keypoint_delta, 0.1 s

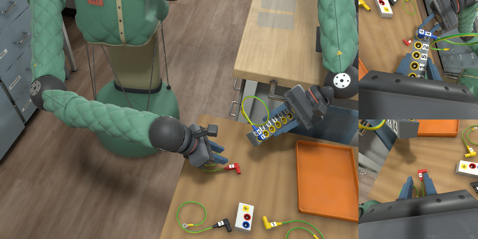R 116 786 515, 72 68 15, 20 0 -98, 28. L 257 721 571, -74 66 -15, -55 -47 69, 40. Camera 868, 0 77 63, 100 0 0

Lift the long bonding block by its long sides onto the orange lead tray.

R500500500 L500500500506504493495494507
